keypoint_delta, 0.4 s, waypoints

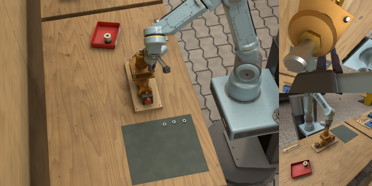R -16 1326 1239, -10 99 9, 65 0 76, 12. Base. Camera 1480, -4 77 64, 100 5 0

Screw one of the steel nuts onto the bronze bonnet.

R488500508515500516522501469 B500500500
